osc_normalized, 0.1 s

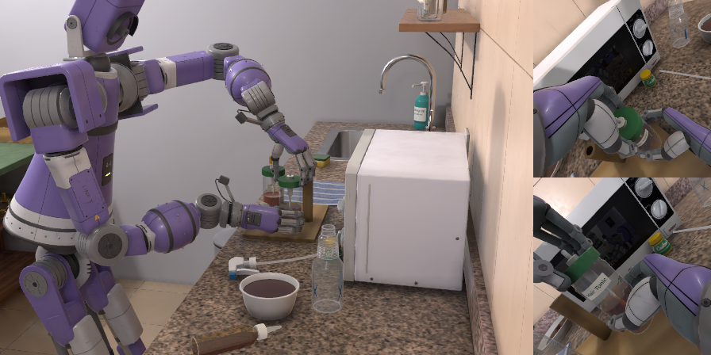R 473 159 60, 59 78 -21, 80 -60 1, 47, tips 16 12 124, 21 73 125, 4 75 125, -13 77 122. L 467 156 155, 0 0 -100, -93 37 0, 62, tips 15 -8 125, 21 -85 126, 4 -84 125, -12 -84 122. Base. Camera 763 -1443 646, -21 93 -29, 98 21 -1

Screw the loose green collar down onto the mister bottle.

[0.000, 0.000, 0.000, 0.000, 0.000, 0.000, 0.33, 0.000, 0.000, 0.000, 0.000, 0.000, 0.000, 0.000, 0.000, 0.000, 0.000, 0.000, 0.000, 0.000, 0.000, 0.000, 0.000, 0.000, -0.041, -0.12, 0.000, 0.000, 0.000, 0.000, 0.018, 0.000, 0.000, 0.007, 0.000, 0.000, 0.010, 0.000, 0.000, 0.000, 0.000]
